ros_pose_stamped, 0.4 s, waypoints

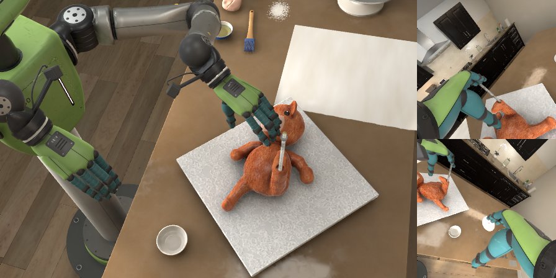R 445 -130 421, 0 0 -100, 100 8 0, 96, tips 15 -12 123, 21 106 124, 4 106 125, -13 107 122, -28 104 102. L 637 166 325, 34 -5 -94, -93 15 -34, 96, tips 15 12 123, 21 -104 125, 4 -106 125, -12 -107 122, -28 -104 102. Camera 917 -314 1183, -35 41 -84, 83 55 -8
right_pose: {position: {x: 0.4445, y: -0.1297, z: 0.4213}, orientation: {x: -0.678, y: -0.735, z: -0.001, w: 0.001}}
right_gripper: {position: 0.0960}
right_thumb: {thumb_x: 0.0149, thumb_y: -0.0120, thumb_z: 0.1231}
right_index: {index_x: 0.0211, index_y: 0.1056, index_z: 0.1242}
right_middle: {middle_x: 0.0039, middle_y: 0.1063, middle_z: 0.1253}
right_ring: {ring_x: -0.0126, ring_y: 0.1067, ring_z: 0.1216}
right_little: {little_x: -0.0281, little_y: 0.1044, little_z: 0.1022}
left_pose: {position: {x: 0.6371, y: 0.1660, z: 0.3255}, orientation: {x: -0.638, y: 0.750, z: -0.130, w: 0.116}}
left_gripper: {position: 0.0960}
left_thumb: {thumb_x: 0.0151, thumb_y: 0.0123, thumb_z: 0.1230}
left_index: {index_x: 0.0209, index_y: -0.1043, index_z: 0.1247}
left_middle: {middle_x: 0.0042, middle_y: -0.1063, middle_z: 0.1253}
left_ring: {ring_x: -0.0124, ring_y: -0.1070, ring_z: 0.1216}
left_little: {little_x: -0.0281, little_y: -0.1044, little_z: 0.1022}

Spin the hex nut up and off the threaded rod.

right_pose: {position: {x: 0.4439, y: -0.1279, z: 0.4215}, orientation: {x: -0.677, y: -0.736, z: 0.000, w: 0.000}}
left_pose: {position: {x: 0.6539, y: 0.2161, z: 0.3259}, orientation: {x: -0.638, y: 0.751, z: -0.131, w: 0.111}}
left_thumb: {thumb_x: 0.0150, thumb_y: 0.0119, thumb_z: 0.1231}
left_index: {index_x: 0.0219, index_y: -0.1067, index_z: 0.1238}
left_middle: {middle_x: 0.0038, middle_y: -0.1068, middle_z: 0.1250}
left_ring: {ring_x: -0.0126, ring_y: -0.1069, ring_z: 0.1215}
left_little: {little_x: -0.0282, little_y: -0.1043, little_z: 0.1022}
